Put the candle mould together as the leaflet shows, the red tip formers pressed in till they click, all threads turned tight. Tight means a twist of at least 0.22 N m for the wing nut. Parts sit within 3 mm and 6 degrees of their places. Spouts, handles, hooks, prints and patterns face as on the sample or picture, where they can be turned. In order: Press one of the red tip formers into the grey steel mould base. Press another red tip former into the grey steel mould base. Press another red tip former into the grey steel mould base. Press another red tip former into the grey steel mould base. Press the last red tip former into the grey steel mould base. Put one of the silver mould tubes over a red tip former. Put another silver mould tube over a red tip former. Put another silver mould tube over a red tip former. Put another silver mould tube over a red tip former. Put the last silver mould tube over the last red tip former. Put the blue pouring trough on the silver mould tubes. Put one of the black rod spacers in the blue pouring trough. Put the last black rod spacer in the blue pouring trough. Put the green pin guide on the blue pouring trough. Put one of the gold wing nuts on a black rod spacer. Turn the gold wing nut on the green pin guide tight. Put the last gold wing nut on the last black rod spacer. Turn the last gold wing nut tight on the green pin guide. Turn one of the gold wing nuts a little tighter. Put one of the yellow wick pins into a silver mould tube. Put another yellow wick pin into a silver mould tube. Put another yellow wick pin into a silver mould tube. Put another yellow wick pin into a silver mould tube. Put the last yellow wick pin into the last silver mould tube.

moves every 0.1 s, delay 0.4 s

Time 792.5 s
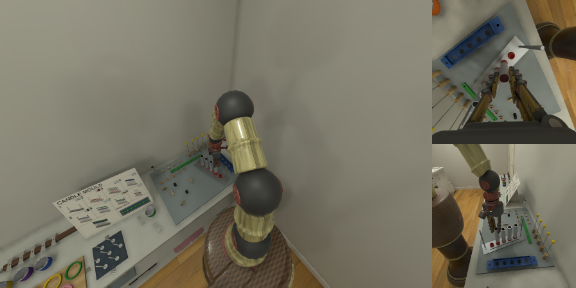C550 R500720390501600500514500401025e513564332

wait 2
R500502499
R500505499
R500507499
R500506499
R500505498
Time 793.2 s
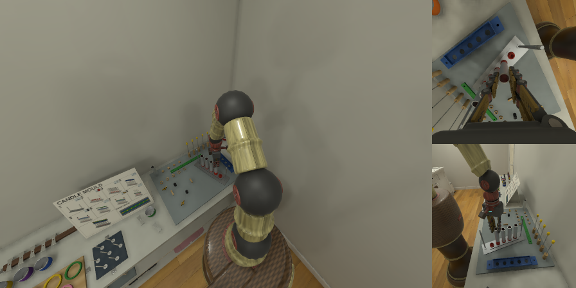C550 R500720390500600500514500401025e514564332

R500505498
R500505498
R500505498
hold
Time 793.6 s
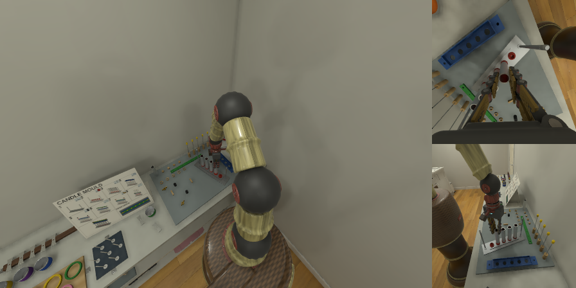C550 R499723390500600500514500401025e513566334

hold
hold
hold
R500498499500501500511
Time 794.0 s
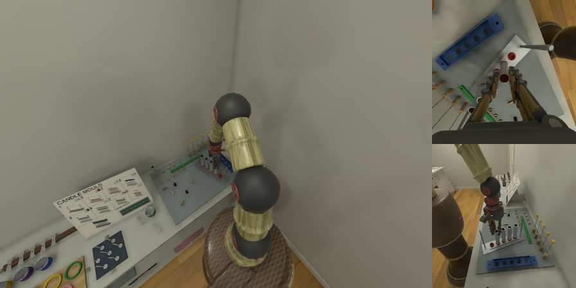C550 R499726390500600500514500401025e513568336

hold
hold
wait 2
R500497499
R500493499
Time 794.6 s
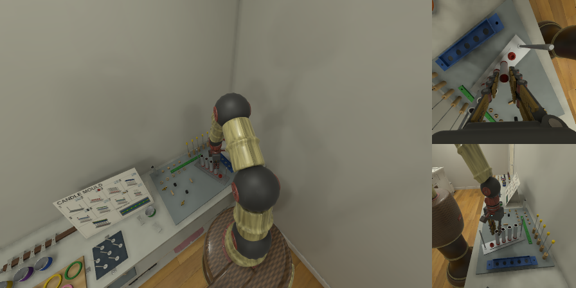C550 R499726390501600500513500401028e513568336

R500488499
R500482498
R498479498
R490479498
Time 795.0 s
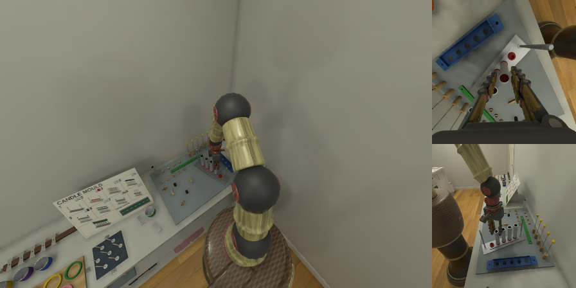C550 R499725390501600500513500401036e513568336

R480484498
R466488499
R454491499
R446494498
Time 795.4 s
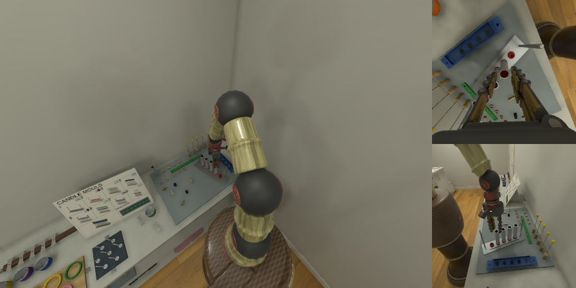C550 R499719390500600501513500401036e513564332

R444496498500501501500
R444498497
R444498498500501501500
R444499498
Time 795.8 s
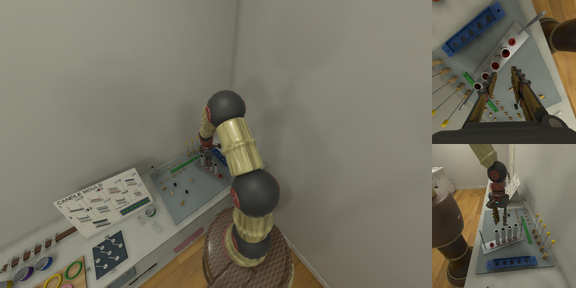C550 R483715390501600500513500401036e507562330

R443499499500501501500
R443501499
R444501499
R444501499
